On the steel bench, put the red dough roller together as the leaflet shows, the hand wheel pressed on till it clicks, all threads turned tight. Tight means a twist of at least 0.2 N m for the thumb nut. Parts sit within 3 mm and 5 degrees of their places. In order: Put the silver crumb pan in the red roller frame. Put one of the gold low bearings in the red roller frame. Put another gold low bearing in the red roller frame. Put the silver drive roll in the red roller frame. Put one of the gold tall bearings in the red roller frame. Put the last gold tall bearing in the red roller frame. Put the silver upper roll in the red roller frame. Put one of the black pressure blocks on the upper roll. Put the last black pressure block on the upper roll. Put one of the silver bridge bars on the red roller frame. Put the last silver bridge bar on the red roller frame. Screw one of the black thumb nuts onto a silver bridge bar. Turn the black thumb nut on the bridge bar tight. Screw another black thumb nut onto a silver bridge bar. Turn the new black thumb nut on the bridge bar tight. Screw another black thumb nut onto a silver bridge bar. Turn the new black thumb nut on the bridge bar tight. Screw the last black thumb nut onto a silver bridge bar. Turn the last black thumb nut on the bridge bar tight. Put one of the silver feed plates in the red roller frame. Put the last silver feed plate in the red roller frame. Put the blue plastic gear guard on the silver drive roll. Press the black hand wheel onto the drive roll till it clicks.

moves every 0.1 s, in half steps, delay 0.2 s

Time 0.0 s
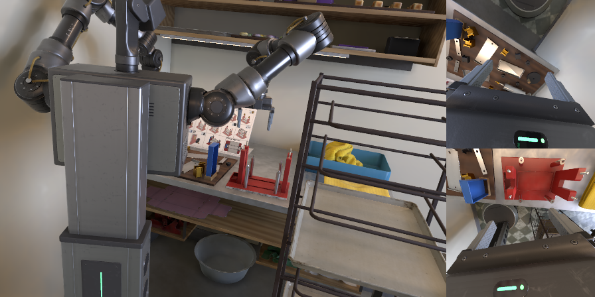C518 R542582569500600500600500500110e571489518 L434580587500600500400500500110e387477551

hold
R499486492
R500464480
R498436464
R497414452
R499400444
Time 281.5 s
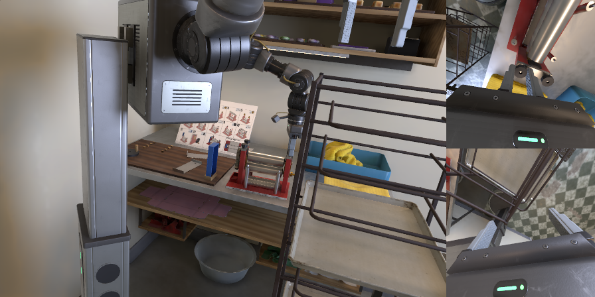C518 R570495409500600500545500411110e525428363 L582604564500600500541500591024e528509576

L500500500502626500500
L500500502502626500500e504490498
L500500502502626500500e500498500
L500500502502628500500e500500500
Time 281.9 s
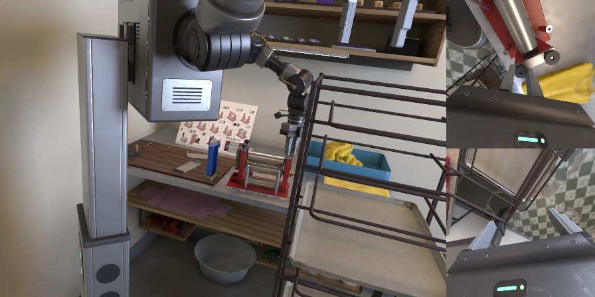C518 R570495409500600500545500411110e525428363 L582604564500600500592500538024e529504574

L500500502502626500500e500498498
L500500502502628500500e502502500
L502500502502626500500e500502498
L502500502502628500500e502500498
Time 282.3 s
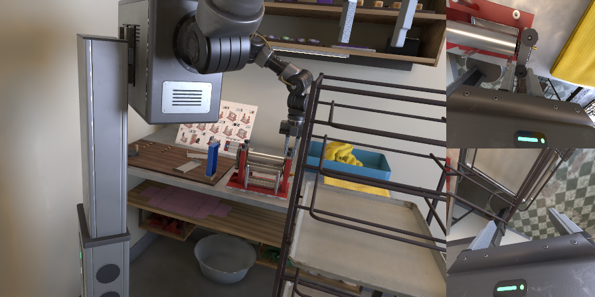C518 R570495409500600500545500411110e525428363 L582604564500600500589500454024e529504574

L502500502502628500500e502500498
L502500502502626500500e502498498
L502500502502626500500e502502500
L502500502502626500500e502502500
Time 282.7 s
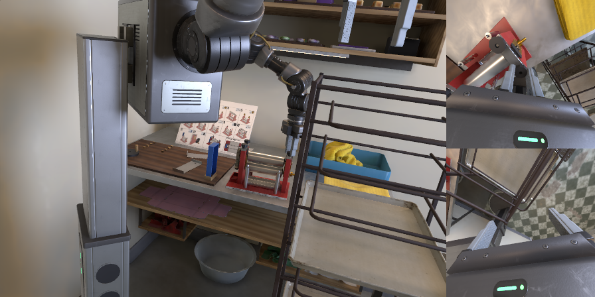C518 R570495409500600500545500411110e525428363 L582604564500600500522500402024e529504574

L502500500502628500500e504498498
L502500500502628500500e504498498
L502500500502628500500e502498498
L502500500500628500500e500498498
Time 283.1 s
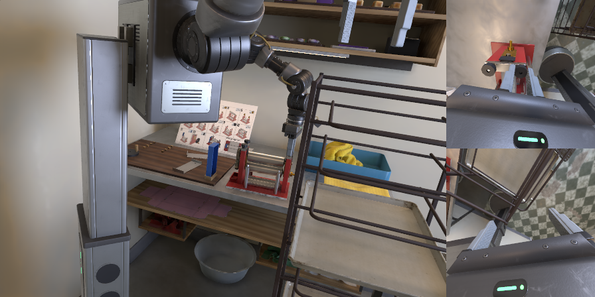C518 R570495409500600500545500411110e525428363 L582604564500600500440500420024e529504574

L502500500500628500500
L502500500500620500500
L502500500500578500500
L502500500500534500500
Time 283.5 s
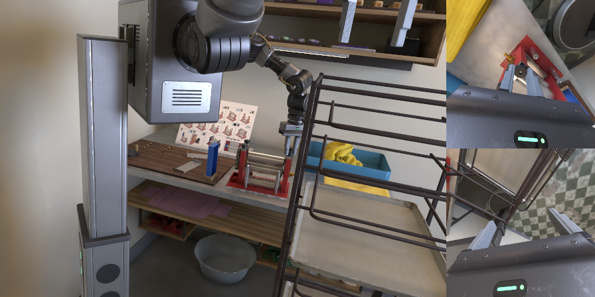C518 R570495409500600500545500411110e525428363 L582604564500600500400500501024e529502573

hold
hold
hold
L500500500500498500510
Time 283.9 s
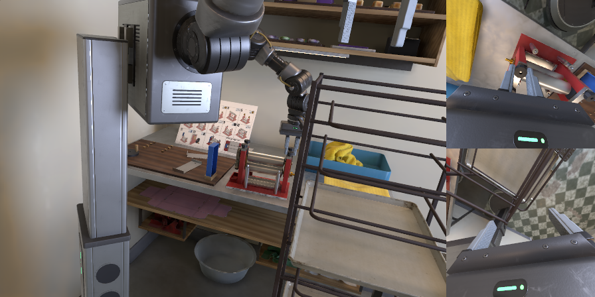C518 R570495409500600500545500411110e525428363 L582604564500600500400500508024e529501573

L500500500500498500509
hold
L500500500
L500500500500474500500
L500500500500430500500
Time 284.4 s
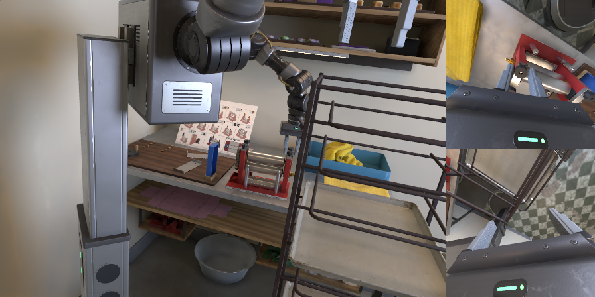C518 R570495409500600500545500411110e525428363 L582604564500600500400500507033e529501573

L500500500500396498500
L498500500500380500500
L500500502500378500500
L500500500500376500500
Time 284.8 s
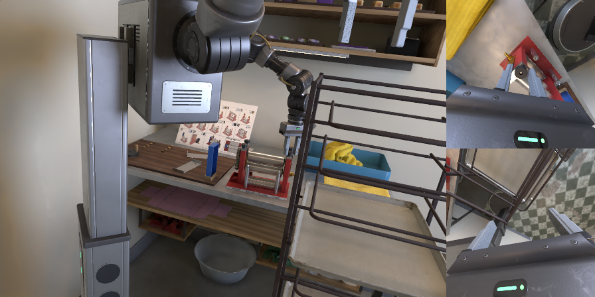C518 R570495409500600500545500411110e525428363 L582604564500600500419500441033e528505575

L500500500500378500500
L498500500500380500500
L498502500500378500500
L500500500500378498500e498516504
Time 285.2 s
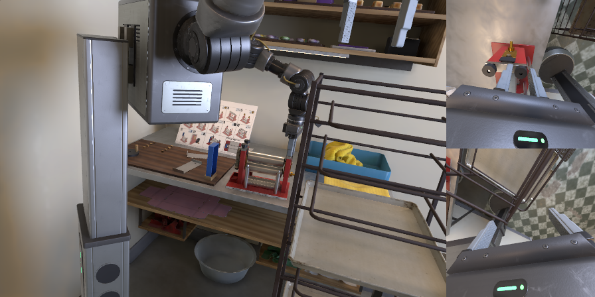C518 R570495409500600500545500411110e525428363 L582604564500600500490500401033e528510576

L500500500500378500500e500506498
L500498500500380500500e502498498
L500500498500378500500e500498498
L500500498500378500500e498500500
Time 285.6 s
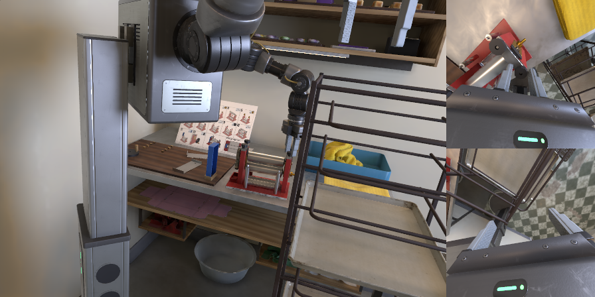C518 R570495409500600500545500411110e525428363 L582604564500600500559500419033e527513576

L498500500500378500500e502500500
L498500500500378500500e500498500
L500500500500378500500e498498500
L500500500500378500500e498502500
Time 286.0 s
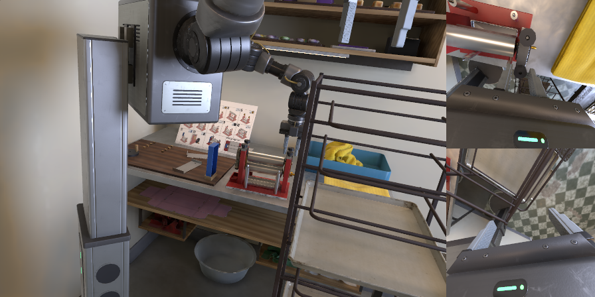C518 R570495409500600500545500411110e525428363 L582604564500600500600500490033e527512576

L500500500500378500500e498502500
L500498502500378500500e498498500
L500500500500378498500e502498502
L500500500500378500500e496502500
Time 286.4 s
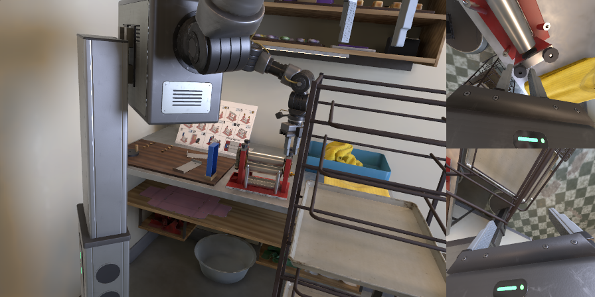C518 R570495409500600500545500411110e525428363 L582604564500600500567500575033e527512576

L500500500500378500500e498502500
L498500500500378500500e500502500
L500498500500402500467e498496500
L500498500500446500500
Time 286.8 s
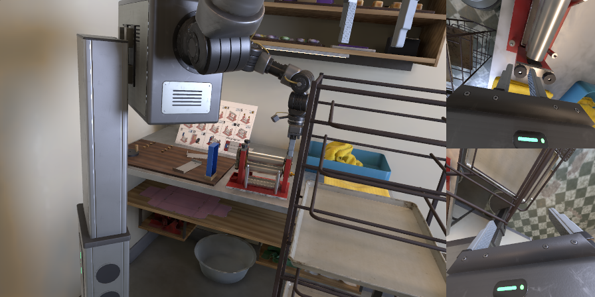C518 R570495409500600500545500411110e524429364 L582604564500600500490500600033e527513576

hold
hold
hold
hold
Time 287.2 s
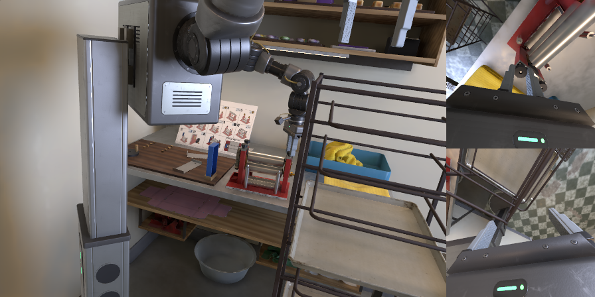C518 R570495409500600500545500411110e524429364 L582604564500600500476500597024e527512576

L500500500500548500500
L500500500500598500500
L500500500500624500500e502472496
L500500500500626500500
L500500500500626500500
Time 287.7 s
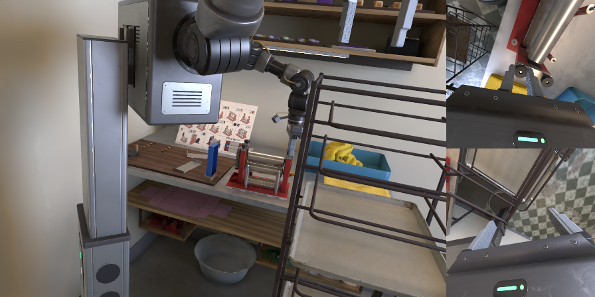C518 R570495409500600500545500411110e524429364 L582604564500600500528500596024e528510576

L500500502500626500500
L500500502500626500500
L500500502500626500500e504488496
L500500502502626500500e502496498
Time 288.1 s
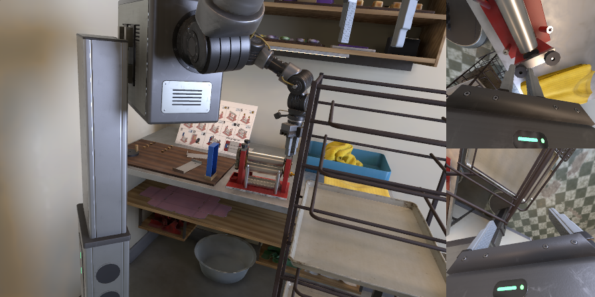C518 R570495409500600500545500411110e525428363 L582604564500600499595500531024e528504575

L500500502502626500500e502502500
L500500502502626500500e502502500
L502500502502628500500e500502498
L502500502502626500500e500502498
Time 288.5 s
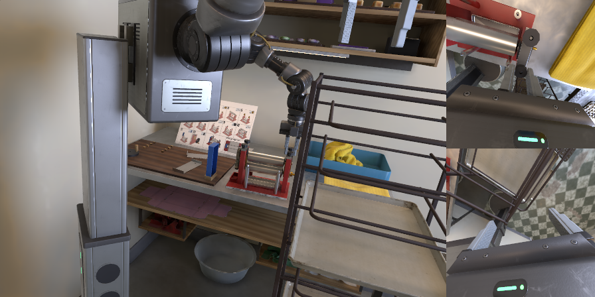C518 R570495409500600500545500411110e525428363 L582604564500600499590500457024e528504574

L502500502502628500500e502500498
L502500502502626500500e502498498
L502500502502628500500e502498498
L502500502502628500500e504498498
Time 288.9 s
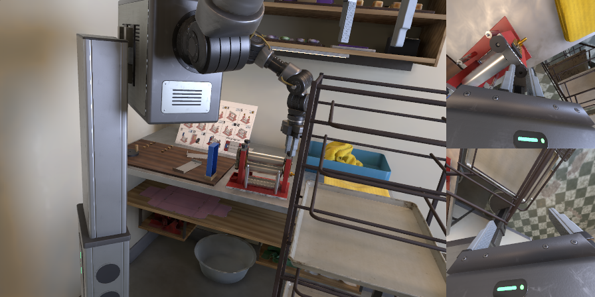C518 R570495409500600500545500411110e525428363 L582604564500600500526500403024e528504574

L502500502502618500500e500502498
L502500500502580500500
hold
hold
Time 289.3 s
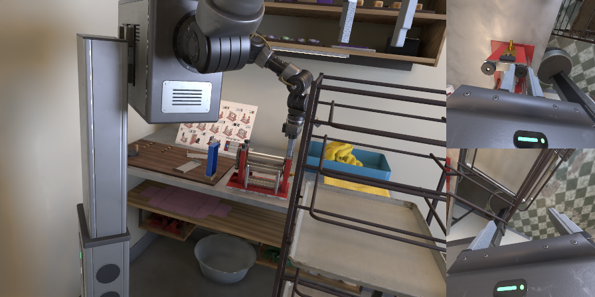C518 R570495409500600500545500411110e525428363 L582604564500600500453500412024e529504574

hold
L502500500500530498500
L502500500500552498500e500500504
Re498500502 L502500500500546500500
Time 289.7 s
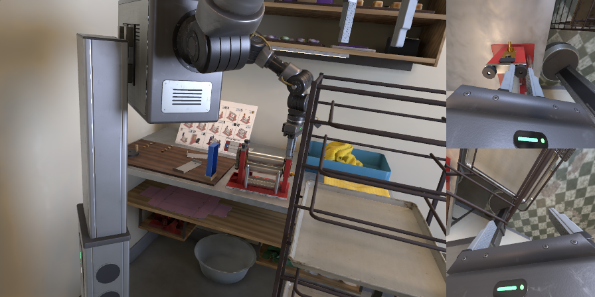C518 R570495409500600500545500411110e525428363 L582604564500600500441500419024e529504574

hold
hold
hold
hold
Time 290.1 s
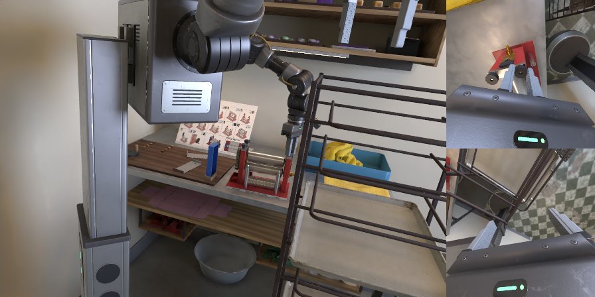C518 R570495409500600500545500411110e525428363 L582604564500600500431500428024e529505574

L502500500500502498510
L502500500500502498509
hold
hold
L498488502
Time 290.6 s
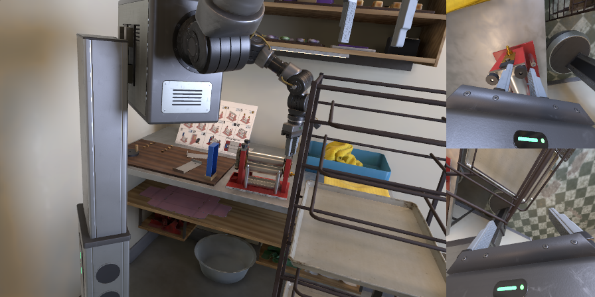C518 R570495409500600500545500411110e525428363 L582604564500600500430500428033e529504574

L498464502
L489442507
L472430517500496500500
L447438533500494502480
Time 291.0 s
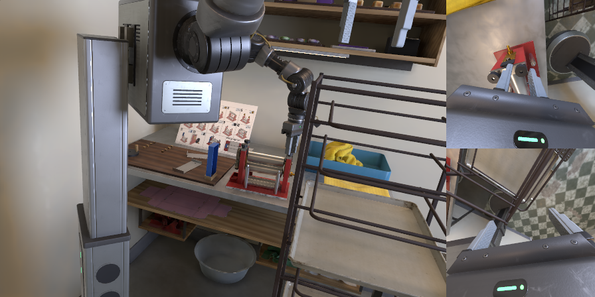C518 R570495409500600500545500411110e525428363 L582600564500600500430500428033e527500577

L424456550500494502500
L407478559500494500500
L404496564500494500500
L402510562498492500500
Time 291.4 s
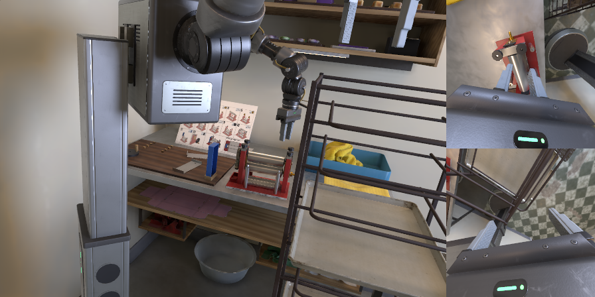C518 R570495409500600500545500411110e525428363 L571589571500600501433501426021e517491592

L404516562498492502500
L406522562500494502500
L406528562500494502500
L407532559500494500500
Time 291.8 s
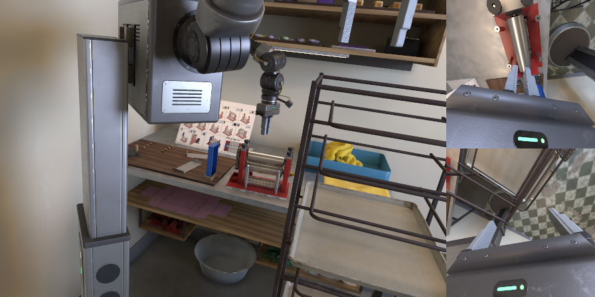C518 R570495409500600500545500411110e525428363 L549592585500600500437500423013e501491608

L407536559500492500500
L407540559500492500500e411534553
L409544557500494502500e412538547
L411548557500494502500e412540541
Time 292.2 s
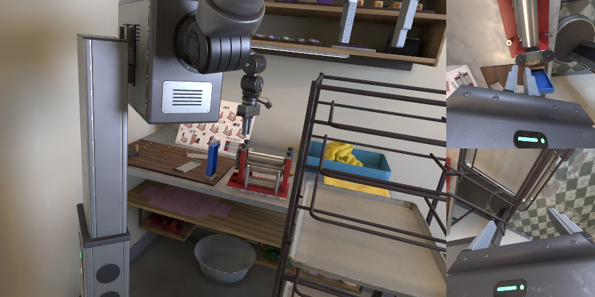C518 R570495409500600500545500411110e525428363 L533597595501600500440501420013e484496619

L413550555500494500500e409546533
L415554555500492500500e406544529
Re500500500 L415556555500492500500
L419562554500494500500
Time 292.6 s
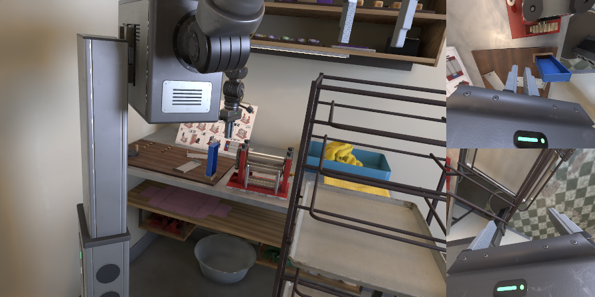C518 R570495409500600500545500411110e524429364 L516607606500600500443500418013e466504626

L422566550500494500500e431542509
L428574545500494500500e434556504
L436576540500494500500
L449574533500494500500
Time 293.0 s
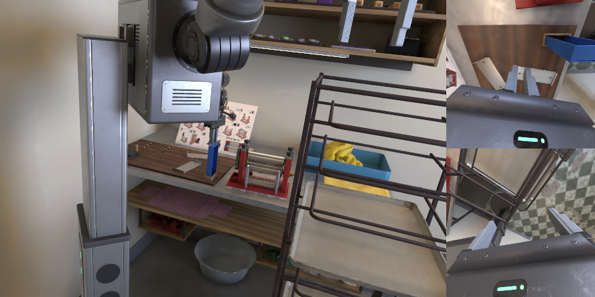C518 R570495409500600500545500411110e525428363 L499620616500600500447500415013e452512628

L464568524
L481554514502496500500
L492538505
L498522500
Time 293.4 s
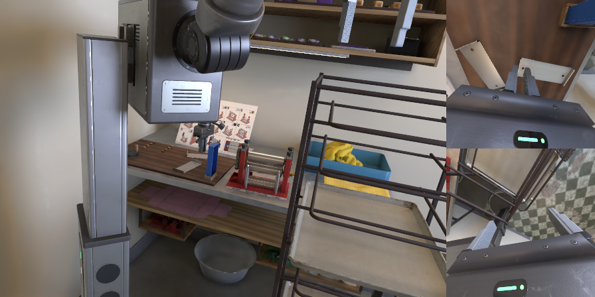C518 R570495410500600500545500411110e525428363 L490634622499600500450499413013e449520627

L500508500500500498500
hold
hold
hold
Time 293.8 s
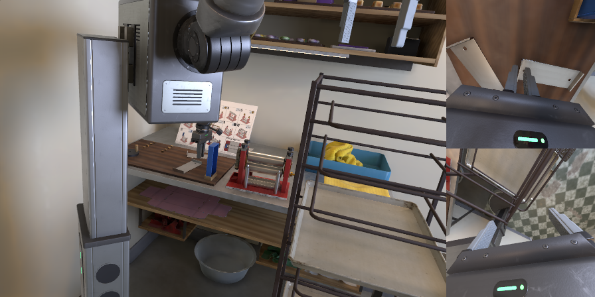C518 R570495409500600500545500411110e525428363 L489638623500600500451500413013e449521627

hold
hold
L498518498
L496534498500498500500
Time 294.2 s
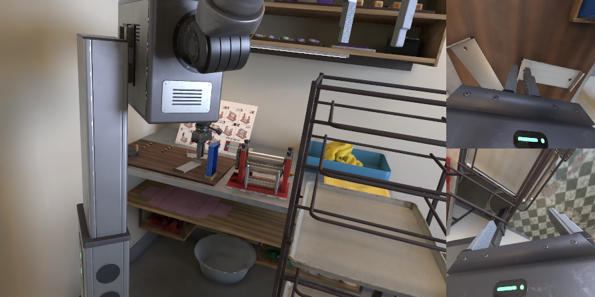C518 R570495409500600500545500411110e525428363 L490638623500600500451500413013e449521627

L496540500
L500532502
L500520500
hold
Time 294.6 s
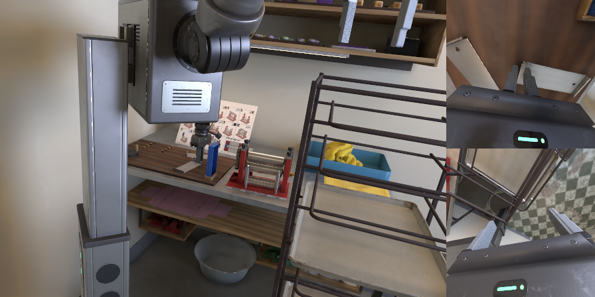C518 R570495409500600500545500411110e525428363 L489645623500600500452500412013e452526625

hold
L500498498500500500487
hold
hold
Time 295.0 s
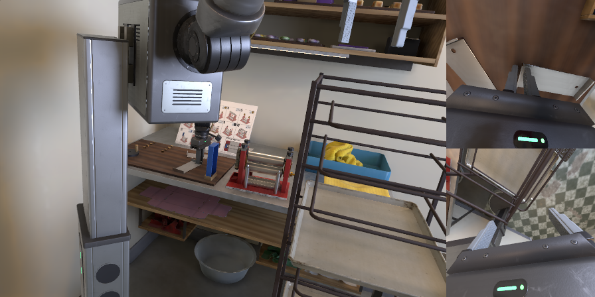C518 R570495409500600500545500411110e525428363 L489646623500600500452500412013e452526625

hold
hold
hold
L500476502
L500450500
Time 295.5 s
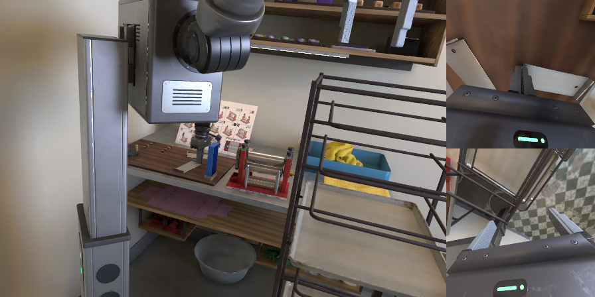C518 R570495409500600500545500411110e525428363 L489646623500600500452500412002e452526625

L500418500
L500398500500498500500e467440513
L502386500498484502500e463434512
L504384498498468502500e467444507
